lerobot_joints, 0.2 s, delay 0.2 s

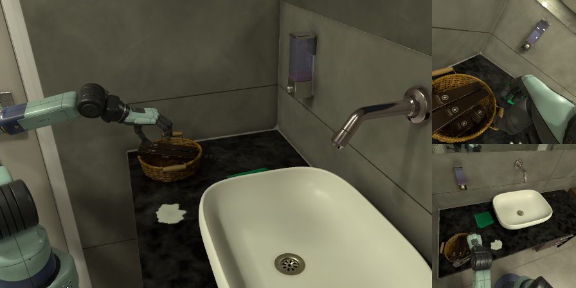R joints 25 -80 69 123 92 51 -22, 104 478 163, 15 27 -95, 67 68 30, 44, tips 15 17 124, 21 76 125, 4 76 125, -12 77 122, -28 79 110. Camera 829 -441 729, -44 77 -46, 88 47 -5
{"j1.pos": 24.8, "j2.pos": -79.7, "j3.pos": 69.1, "j4.pos": 122.7, "j5.pos": 92.4, "j6.pos": 51.0, "j7.pos": -21.7, "grip.pos": 46, "thumb_x.pos": 15.3, "thumb_y.pos": 17.3, "thumb_z.pos": 123.8, "index_x.pos": 21.0, "index_y.pos": 76.4, "index_z.pos": 125.3, "middle_x.pos": 4.1, "middle_y.pos": 76.4, "middle_z.pos": 124.8, "ring_x.pos": -12.4, "ring_y.pos": 76.9, "ring_z.pos": 121.8, "little_x.pos": -27.6, "little_y.pos": 79.0, "little_z.pos": 109.6}

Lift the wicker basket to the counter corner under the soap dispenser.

{"j1.pos": 24.6, "j2.pos": -83.7, "j3.pos": 71.7, "j4.pos": 131.4, "j5.pos": 119.2, "j6.pos": 58.9, "j7.pos": -50.6, "grip.pos": 46, "thumb_x.pos": 14.6, "thumb_y.pos": 17.8, "thumb_z.pos": 123.7, "index_x.pos": 21.0, "index_y.pos": 75.9, "index_z.pos": 126.1, "middle_x.pos": 4.1, "middle_y.pos": 76.3, "middle_z.pos": 124.9, "ring_x.pos": -12.5, "ring_y.pos": 77.2, "ring_z.pos": 121.7, "little_x.pos": -27.5, "little_y.pos": 78.8, "little_z.pos": 109.6}
